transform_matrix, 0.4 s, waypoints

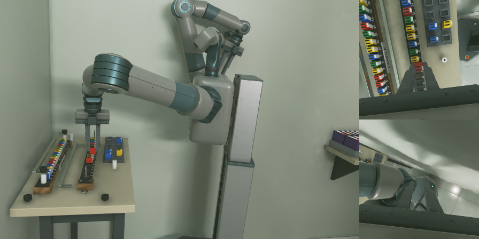R -7 -303 416, 33 -6 -94, -83 -50 -26, 30. L 519 226 94, 3 -12 -99, -96 -28 0, 24. Base. Camera 106 1353 545, 5 -97 -25, -99 -8 9
right matrix: 0.452 -0.829 0.330 -0.007 -0.867 -0.495 -0.056 -0.303 0.210 -0.260 -0.942 0.416; gripper: 0.030
left matrix: 0.276 -0.961 0.034 0.519 -0.953 -0.278 -0.121 0.226 0.125 0.001 -0.992 0.094; gripper: 0.024
base: 0.000 0.000 0.000

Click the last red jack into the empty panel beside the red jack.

right matrix: 0.452 -0.829 0.330 -0.007 -0.867 -0.495 -0.054 -0.304 0.208 -0.262 -0.942 0.416
left matrix: 0.276 -0.961 0.034 0.521 -0.953 -0.278 -0.125 0.263 0.129 0.002 -0.992 0.057; gripper: 0.000
base: 0.000 0.001 0.000
